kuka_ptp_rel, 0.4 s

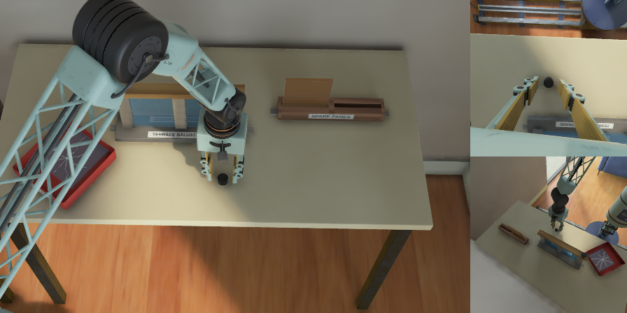R joints 41 48 107 0 25 -36, 592 -496 46, 0 0 -100, 9 100 0, 56. Torso joints 161. Camera -313 -532 1614, 52 0 -85, 2 -100 1

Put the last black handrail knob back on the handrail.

PTP_REL {A1 -0.02, A2 1.22, A3 0.01, A4 -0.03, A5 -1.25, A6 0.05}
